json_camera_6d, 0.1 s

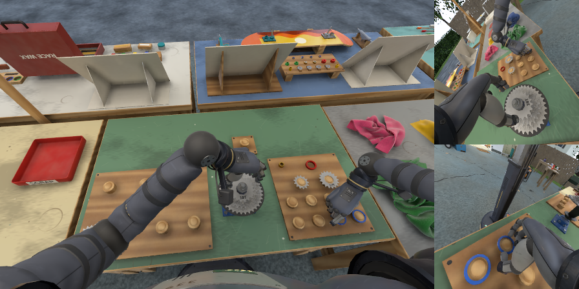R 425 259 682, 12 74 66, -82 46 -36, 24, tips 16 20 107, 17 74 108, 7 45 64, -10 43 56, -22 41 52. L 76 104 562, 2 56 83, -96 25 -15, 67, tips 15 -6 125, 24 -88 126, 7 -87 126, -10 -40 66, -22 -39 59. Base. Head -5 55. Camera 720, 0 -57 -82
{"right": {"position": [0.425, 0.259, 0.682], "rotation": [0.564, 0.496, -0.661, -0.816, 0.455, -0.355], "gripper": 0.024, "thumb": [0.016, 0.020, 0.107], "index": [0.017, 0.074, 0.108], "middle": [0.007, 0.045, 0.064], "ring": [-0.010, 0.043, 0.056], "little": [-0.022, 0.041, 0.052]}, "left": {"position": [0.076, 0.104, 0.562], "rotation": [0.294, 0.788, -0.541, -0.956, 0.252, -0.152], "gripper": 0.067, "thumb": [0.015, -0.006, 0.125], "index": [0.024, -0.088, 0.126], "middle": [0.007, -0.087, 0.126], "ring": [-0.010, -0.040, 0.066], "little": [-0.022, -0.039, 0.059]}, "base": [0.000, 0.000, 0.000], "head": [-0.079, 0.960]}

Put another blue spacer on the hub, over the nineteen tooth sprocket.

{"right": {"position": [0.424, 0.254, 0.676], "rotation": [0.564, 0.496, -0.661, -0.816, 0.455, -0.355], "gripper": 0.010, "thumb": [0.017, 0.028, 0.105], "index": [0.018, 0.065, 0.105], "middle": [0.007, 0.045, 0.063], "ring": [-0.010, 0.043, 0.056], "little": [-0.022, 0.042, 0.051]}, "left": {"position": [0.067, 0.106, 0.561], "rotation": [0.286, 0.790, -0.543, -0.958, 0.245, -0.147], "gripper": 0.055, "thumb": [0.015, -0.014, 0.125], "index": [0.024, -0.080, 0.126], "middle": [0.007, -0.082, 0.126], "ring": [-0.010, -0.040, 0.066], "little": [-0.022, -0.039, 0.059]}, "base": [0.000, 0.000, 0.000], "head": [-0.078, 0.960]}
